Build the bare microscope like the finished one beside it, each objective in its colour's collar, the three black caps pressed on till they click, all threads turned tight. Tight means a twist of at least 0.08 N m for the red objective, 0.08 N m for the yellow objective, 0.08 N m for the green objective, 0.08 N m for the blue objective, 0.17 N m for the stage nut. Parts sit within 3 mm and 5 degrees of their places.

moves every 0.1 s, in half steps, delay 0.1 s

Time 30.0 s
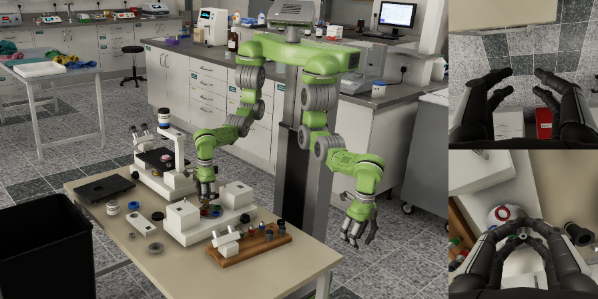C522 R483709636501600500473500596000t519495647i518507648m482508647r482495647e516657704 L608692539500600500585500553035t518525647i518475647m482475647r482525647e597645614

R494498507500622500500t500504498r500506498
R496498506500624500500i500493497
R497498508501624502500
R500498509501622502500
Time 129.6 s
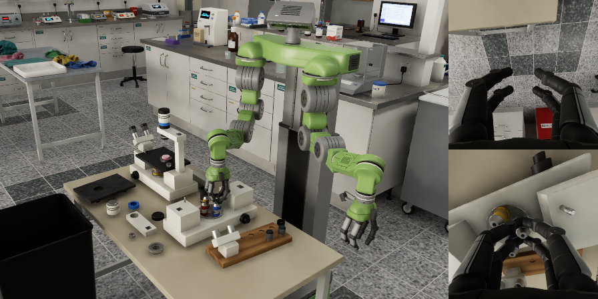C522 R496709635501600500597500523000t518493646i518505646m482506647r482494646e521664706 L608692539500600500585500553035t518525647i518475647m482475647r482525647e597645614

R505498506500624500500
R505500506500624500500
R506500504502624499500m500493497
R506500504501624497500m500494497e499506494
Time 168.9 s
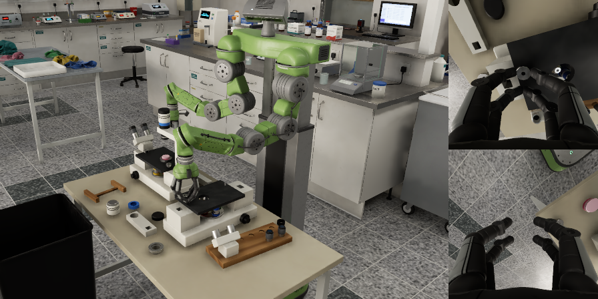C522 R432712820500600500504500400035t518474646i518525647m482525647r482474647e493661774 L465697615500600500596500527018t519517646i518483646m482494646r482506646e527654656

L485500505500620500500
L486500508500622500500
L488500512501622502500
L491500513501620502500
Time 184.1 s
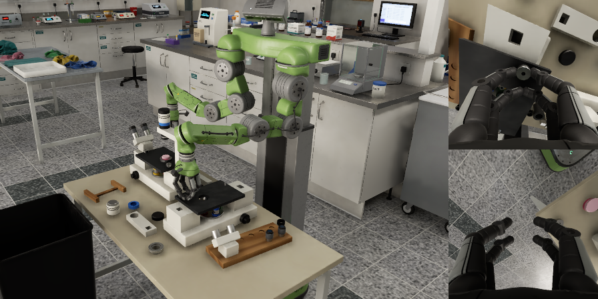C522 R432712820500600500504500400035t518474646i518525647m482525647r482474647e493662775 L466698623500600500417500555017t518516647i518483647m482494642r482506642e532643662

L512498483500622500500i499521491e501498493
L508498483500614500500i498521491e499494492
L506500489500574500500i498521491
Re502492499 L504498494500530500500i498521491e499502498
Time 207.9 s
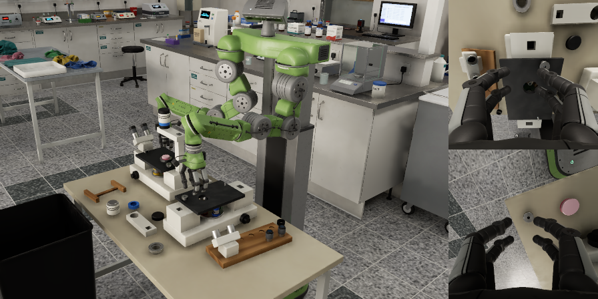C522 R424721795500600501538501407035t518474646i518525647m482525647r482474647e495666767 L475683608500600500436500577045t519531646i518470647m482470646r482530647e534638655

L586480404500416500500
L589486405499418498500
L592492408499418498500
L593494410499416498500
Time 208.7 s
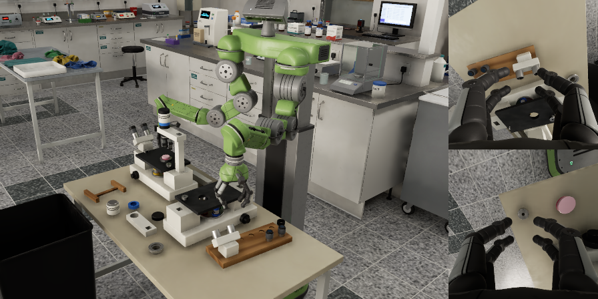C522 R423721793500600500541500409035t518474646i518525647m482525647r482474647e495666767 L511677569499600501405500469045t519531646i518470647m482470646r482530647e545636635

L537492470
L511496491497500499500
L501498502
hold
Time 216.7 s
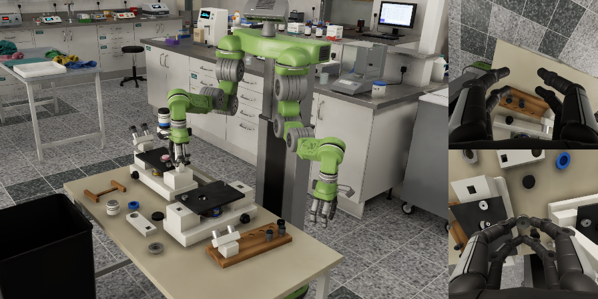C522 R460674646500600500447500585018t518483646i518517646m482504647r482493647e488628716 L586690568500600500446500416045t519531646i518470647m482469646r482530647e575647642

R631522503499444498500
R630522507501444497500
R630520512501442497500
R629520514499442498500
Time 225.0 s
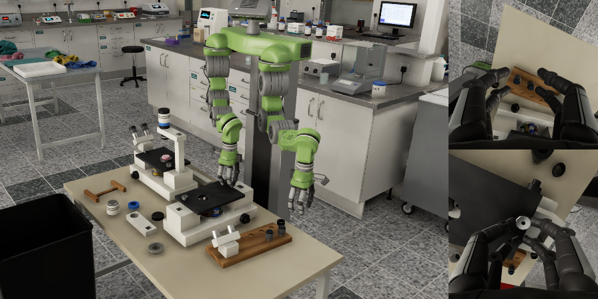C522 R507697647500600500557500582018t518483646i518518646m482504647r482493647e499651723 L570690588500600500446500416045t519531646i518470647m482469646r482530647e560647662

R486496493499620498500
R485498496500618500500
R485498500500620500500
R485498505500620500500
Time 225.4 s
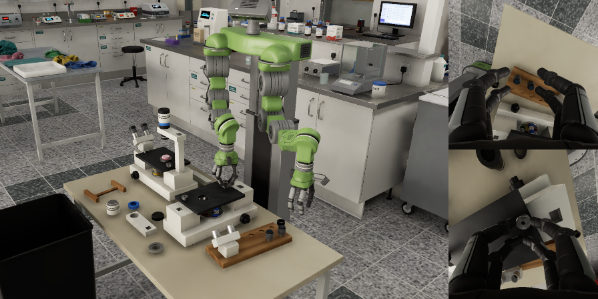C522 R504697645500600500598500522018t518483646i518518646m482504647r482493647e498654720 L570690588500600500446500416045t519531646i518470647m482469646r482530647e560647662

R484498507500620500500
R485498511500618500500
R489498514500618500500
R490498518500620500500
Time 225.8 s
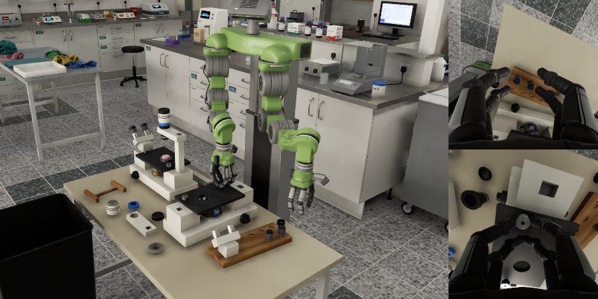C522 R500697646500600500574500433018t518483646i518517646m482504647r482493647e497657720 L570690588499600500446500416045t519531646i518470647m482469646r482530647e560647662

R493498519500618500500
R497498519500618500500e499504512
R500498520500620500500
R505498520500620500500
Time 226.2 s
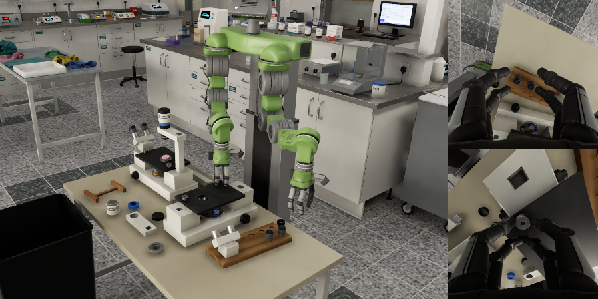C522 R499697650500600500499500400018t518482646i518517646m482504647r482493647e496660722 L570690588499600500446500416045t519531646i518470647m482469646r482530647e560646662

R508498518500612500500
R506498513500572500500
R502498505
R501498502500504500500
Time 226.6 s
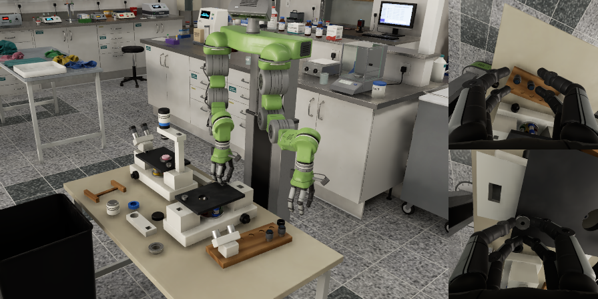C522 R500698652500600500440500420018t518482646i518517646m482504647r482493647e496663724 L570690588499600500446500416045t519531646i518470647m482469646r482530647e560646663

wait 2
Rt500507498i499491497m500489495r500512495
Rt500502499i500497499m500496498r500504498
Rt500499500i500501500m500501500r500499500
Rt500499500i500501500m500501500r500499500
Rt500499500i500502500m500502500r500498500
Rt500498500i500502500m500502500r500498500
Rt500494500i500506500m500507500r500493500
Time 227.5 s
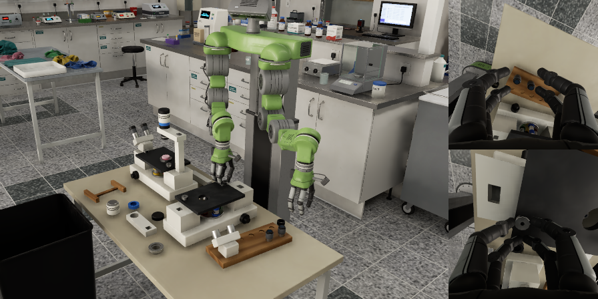C522 R500697652500600500439500420022t518480646i518518646m482506647r482491647e496663724 L570690588499600500446500416045t519531646i518470647m482469646r482530647e560646662

Rt500493500i500506500m500513499r500487500
Rt500496500i500503500m500515499
Rt501500500r500492500
R501498502500492500500t500503500i500499500
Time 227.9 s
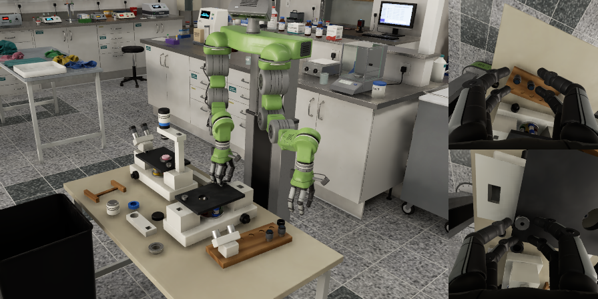C522 R500697652500600500440500420034t518474647i518524646m482517646r482481647e496663724 L570690588499600500446500416045t519531646i518470647m482469646r482530647e560646663

R497496497500450500500t500503500m500502500
R493496490500406500500
R496498486500380500500
R500498485500374500500
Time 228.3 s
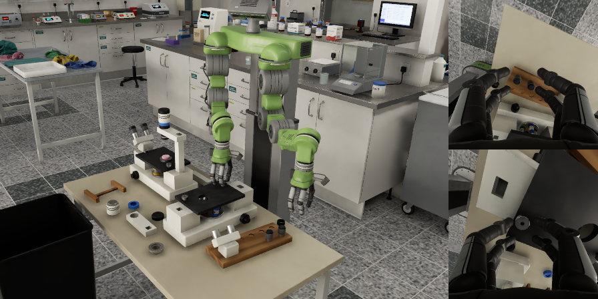C522 R499697651500600500469500405030t518477646i518523646m482523646r482477647e496661723 L570690588499600500446500416045t519531646i518470647m482469646r482530647e560646663

R504498485500374500500
R507496486500376500500
R512498488500376500500
R516498491500376500500
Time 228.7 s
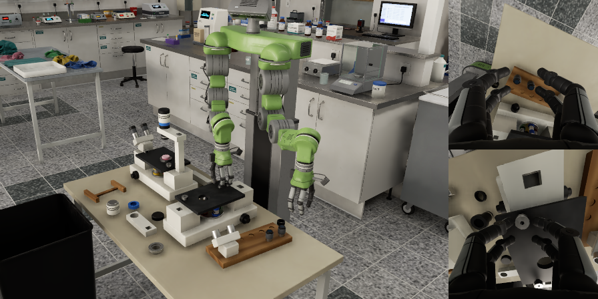C522 R500697647500600500554500416030t518477646i518523646m482523646r482477647e496657721 L570690588500600500446500416045t519531646i518470647m482469646r482530647e560646663

R517498494499374498500
R517498499499374498500
R519498503498374501500
R519498507498374501500
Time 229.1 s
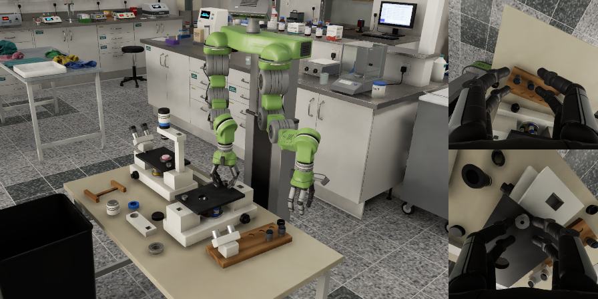C522 R503697645500600500599500489030t518477646i518523646m482523646r482477647e497654720 L570690588499600500446500416045t519531646i518470647m482469646r482530647e560646663

R518498510500376500500
R516498515500376500500
R515498518500374500500
R509500520500374500500
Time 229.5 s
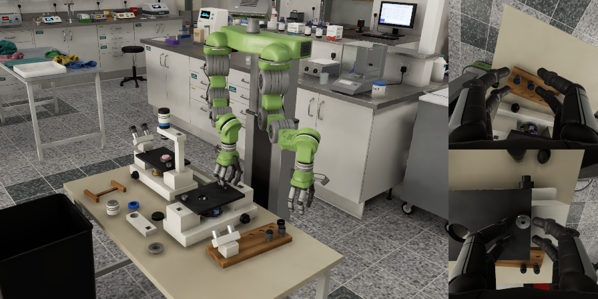C522 R507697646500600500571500570030t518477646i518523646m482523646r482477647e499651722 L570690588499600500446500416045t519531646i518470647m482469646r482530647e560646663

R505498520500374500500
R501498522500376500500
R496498521500376500500
R494498520500374500500
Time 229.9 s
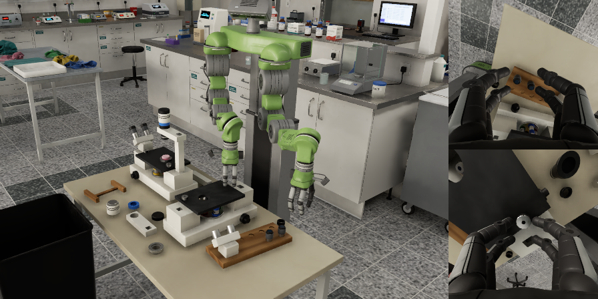C522 R508697650500600500490500599030t518477646i518523646m482523646r482477647e499650726 L570690588499600500446500416045t519531646i518470647m482469646r482530647e560646663

R489498518500374500500
R485498516500374500500
R483500512500376500500
R484498507500374500500t500503500i500498500m500498500r500504499
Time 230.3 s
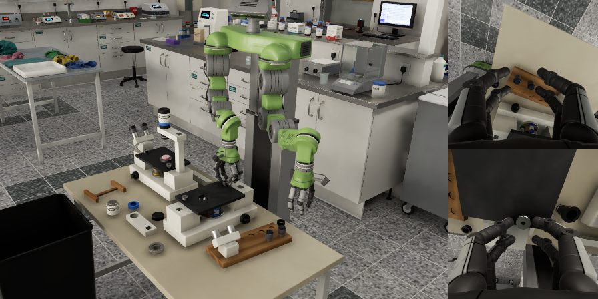C522 R506697653500600500416500555030t518477646i518523646m482523646r482477647e498647730 L570690588499600500446500416045t519531646i518470647m482469646r482530647e560646662

R482498504500374500500t500505500i500496500m500496500r500506499
R483498501500384500500t500505500i500496500m500496500
R487500501500424500500t500505500i500496500m500496500r500505500
R496498502498476501500t500502500i500496500m500496500
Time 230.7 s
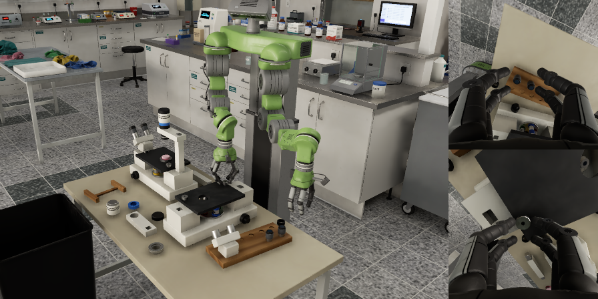C522 R502697654500600500404500472023t518481647i518520646m482520646r482482646e497643731 L570690588499600500446500416045t519531646i518470647m482469646r482530647e560646662

R506498504498542501500t500500499i500501500m500496500e503490501 Le501502497
R514498507500592500500t500506498i500494498m500495498r500505498
R520498504500618500500t500511496i500486495m500488495r500512495
R518500501500622500500t500515494i500480492m500484492r500517492
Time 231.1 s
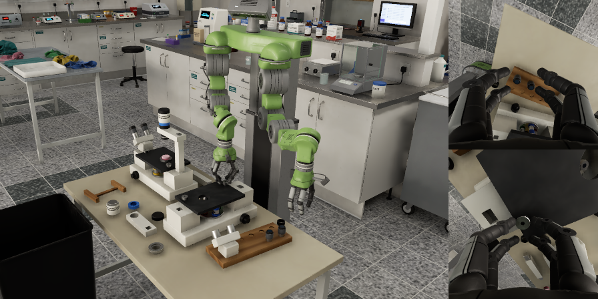C522 R503697654500600500401500489021t518482646i518519646m482515646r482486646e497642731 L570690588500600500446500416045t519531646i518470647m482469646r482530647e560646662

R517500494500622500500m500487494r500513494
R516500493500622500500t500514495i500480492m500492497
R513498490500622500500r500508497e507510481
R509500487500622500500e506504484
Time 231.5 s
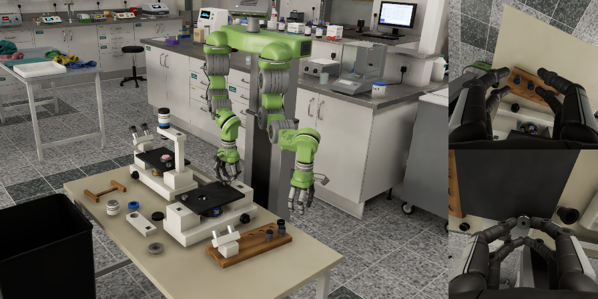C522 R506697653500600500427500568018t518484646i518518646m482507642r482495642e499646729 L570690588499600500446500416045t519531646i518470647m482469646r482530647e560646662

R507500486500622500500
R502498486498622501500
R500500485498622501500
R495500485500622500500
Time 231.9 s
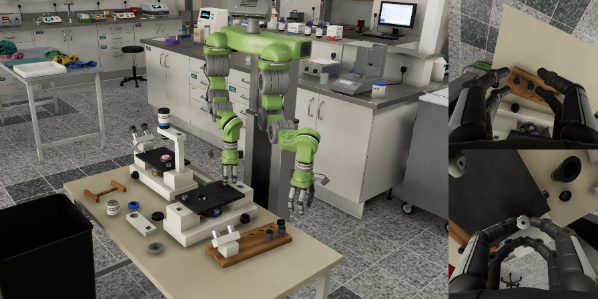C522 R508697649500600500505500600018t518484646i518517646m482507642r482495642e499647725 L570690588500600500446500416045t519531646i518470647m482469646r482530647e560647662

R492500488499622498500
R489500490499622498500
R486500493500620500500
R485500496500620500500
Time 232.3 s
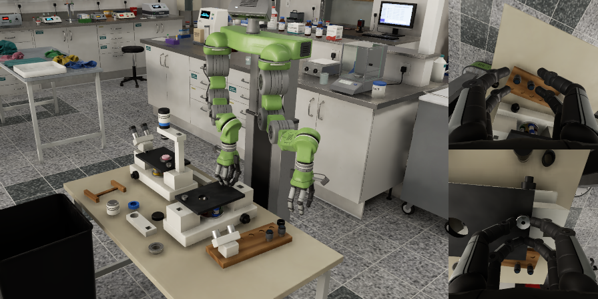C522 R506697646500600500579500561017t518484646i518517646m482507642r482495642e499650722 L570690588500600500446500416045t519531646i518470647m482469646r482530647e560647662

R484500498498622501500
R484500503498622501500
R484500507500622500500
R484500509499622498500
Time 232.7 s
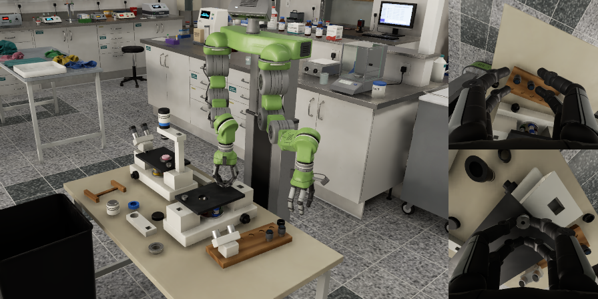C522 R502697645500600500598500480017t518483647i518517646m482507642r482495642e497653721 L570690588500600500446500416045t519531646i518470647m482469646r482530647e560647662

R486500513500622500500
R490500516498622501500
R493500519498622501500
R496500520500622500500t500515494i500482493
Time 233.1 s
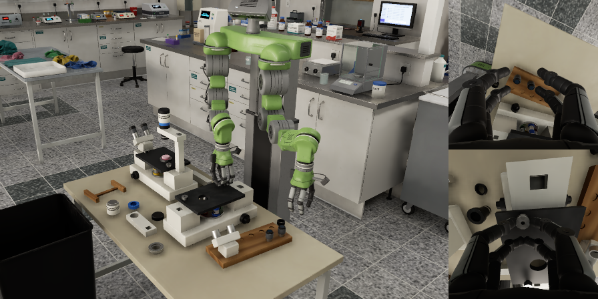C522 R500697648500600500549500413017t518483647i518516646m482507642r482495642e496657722 L570690588499600500446500416045t519531646i518470647m482469646r482530647e560647662

R498500521500622500500
R503500521500622500500e500514511
R506500519500622500500e503512512
R510500517500614500500
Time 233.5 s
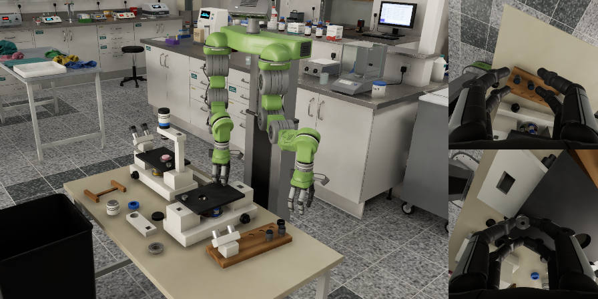C522 R499697651500600500465500406017t518483647i518517646m482507642r482495642e496661724 L570690588499600500446500416045t519531646i518470647m482469646r482530647e560647662

R508500512500574500500
R502500505500532500500
hold
hold
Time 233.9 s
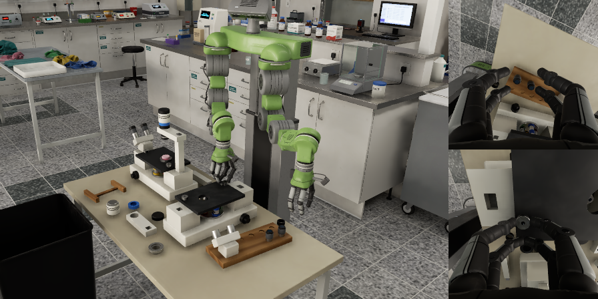C522 R501697653501600500422500438017t518483647i518517646m482507642r482495642e496663725 L570690588499600500446500416045t519531646i518470647m482469646r482530647e560647662

R495500498499452503500t500512496i500486495m500494498r500506498
R491500491499404503500t500504499i500495499m500498499r500502499
R492500486500382500500t500499500i500501500m500501500r500499500
R493500485500380500500t500499500i500501500m500501500r500499500
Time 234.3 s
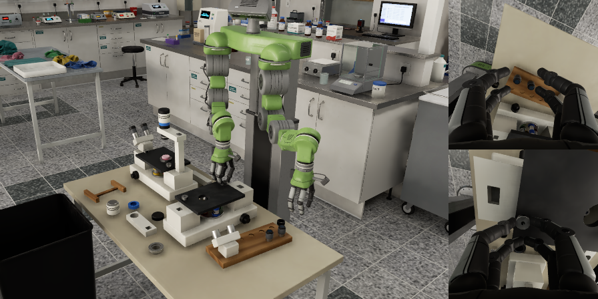C522 R500697652500600500444500417018t518483647i518517646m482507643r482495643e496662725 L570690588499600500446500416045t519531646i518470647m482469646r482530647e560647662

R497500484500380500500t500498500i500502500m500502500r500498500
R502498484500380500500t500498500i500502500m500502500r500498500
R504496485498382501500t500496500i500504500m500507501r500492501
R508496488498380501500t500496499i500503500m500510502r500488502
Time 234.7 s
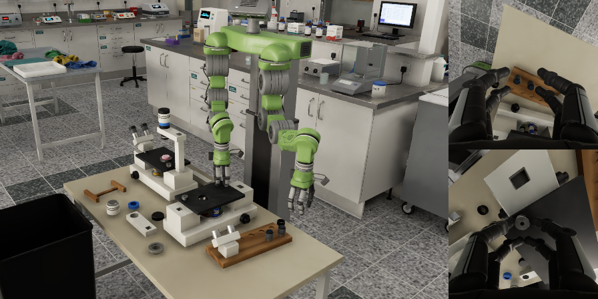C522 R499698648500600500525500403024t518479647i518520647m482509643r482493643e496658722 L570690588500600500446500416045t519531646i518470647m482469646r482530647e560647662

R513498490500380500500t500498500m500510503r500488503
R516498493500382500500m500507502r500492502
R518498496500382500500t500501500m500505502r500495502
R518498501500382500500m500503501r500497501
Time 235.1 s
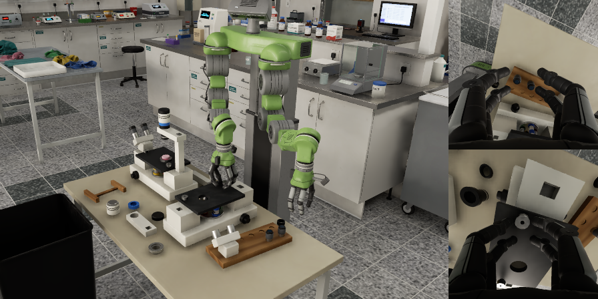C522 R501698645500600500589500455030t518476647i518522647m482520646r482480646e497654720 L570690588500600500446500416045t519531646i518470647m482469646r482530647e560647662

R517498503500382500500e508480503 Le501502497
R517498508500380500500
R516498510498380501500
R516500515500382500500
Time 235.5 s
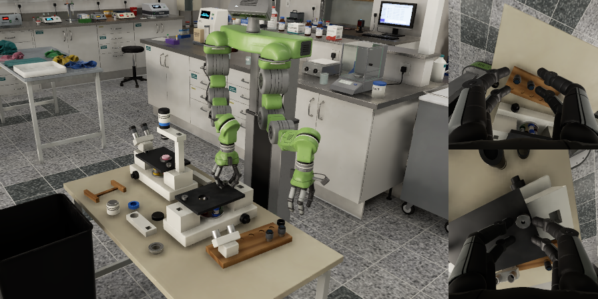C522 R505697645500600500593500537029t518477647i518522647m482522647r482478647e498650721 L570690588499600500446500416045t519531646i518470647m482469646r482530647e560647662

R512498517500382500500
R510498517500380500500
R505500520500382500500
R501500522500382500500
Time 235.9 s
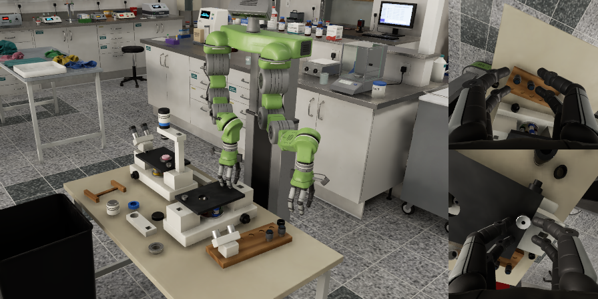C522 R508697648500600500534500594029t518477647i518522647m482522647r482477647e499648724 L570690588499600500446500416045t519531646i518470647m482469646r482530647e560647662

R496498521500382500500
R496498520500382500500
R490498518500380500500
R488498517500380500500
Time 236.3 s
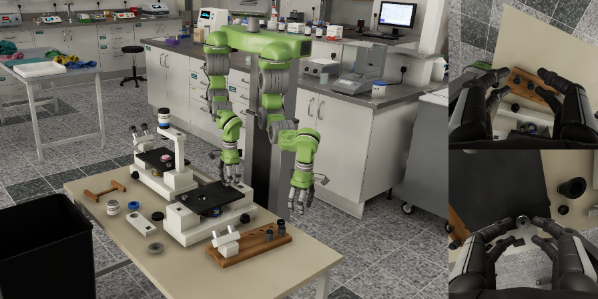C522 R507698652500600500453500588029t518477647i518522647m482522647r482477647e499647728 L570690588499600500446500416045t519531646i518470647m482469646r482530647e560647662

R486498513500382500500
R484500509501382502500t500503500i500497500m500497500r500503500
R483498506501380502500t500505500i500495500m500495500r500505500
R484498503500388500500t500505500i500495500m500495500r500505500
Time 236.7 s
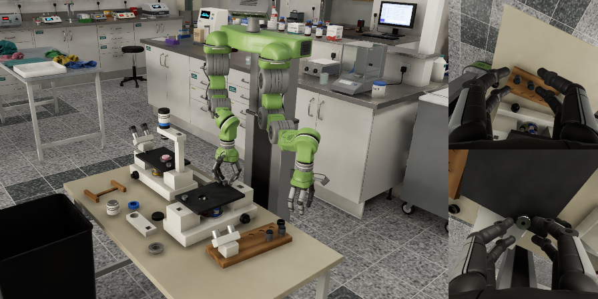C522 R504698654500600500403500524028t518478647i518522647m482522647r482478647e498644731 L570690588499600500446500416045t519531646i518470647m482469646r482530647e560647662

R490498502500428500500t500505500i500495500m500495500r500505500
R496498502500480500500t500503499i500496499m500496499r500504499
R506498504500542500500t500507497i500489496m500490496r500510496
R514498502500592500500t500512495i500482492m500484493r500516493
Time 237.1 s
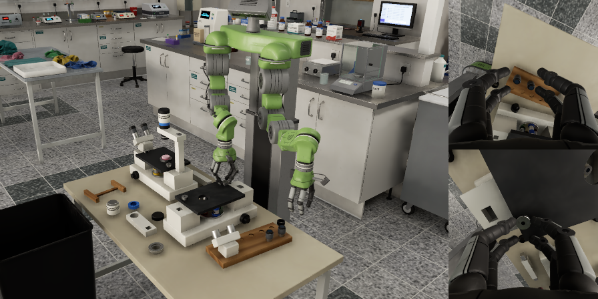C522 R502698654500600500404500472020t518482647i518518647m482516646r482484647e497641731 L570690588499600500446500416045t519531646i518470647m482469646r482530647e560647662

R518498501500616500500t500514494i500481492m500485493r500515493
R519498498500622500500t500515495i500480492m500489496r500511496
R517498494498622501500i500480492
R516498491498622501500m500492497e506510484
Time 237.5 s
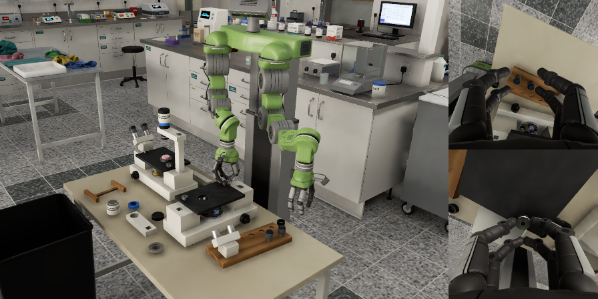C522 R505698654500600500410500543018t518483646i518517646m482506642r482494642e498645730 L570690588499600500446500416045t519531646i518470647m482469646r482530647e560647662

R510498489500622500500e506504484
R507498486499622498500 Le501492502
R504498485500622500500
R500498485498622501500
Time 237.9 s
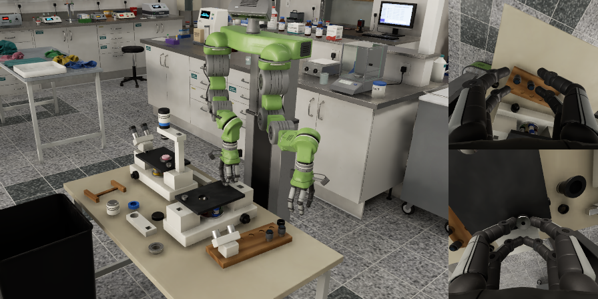C522 R507698651500600500464500593018t518484647i518517646m482506643r482494643e499647727 L570690588499600500446500416045t519531646i518470647m482469646r482530647e560647662

R498498486498622501500
R494498487500620500500
R491498489500622500500t500512495i500481493m500493497r500507497
R487498491500622500500
